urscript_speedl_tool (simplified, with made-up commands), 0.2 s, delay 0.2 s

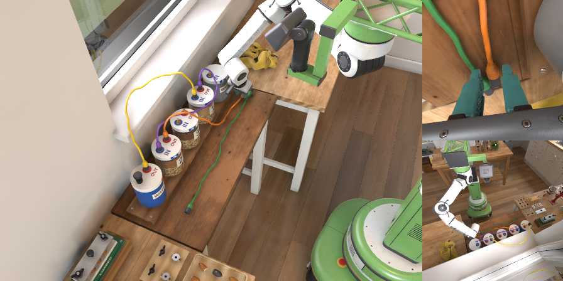R 84 1203 1222, 13 92 37, -84 -10 53, 28. Base. Camera 2041, -4 78 62, 100 5 0

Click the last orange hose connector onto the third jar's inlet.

speedl(in_tool([0.002, -0.002, 0.027, 0.00, 0.00, 0.00]), a=5)
rq_move(180)
set_base([0.000, 0.000, 0.00])
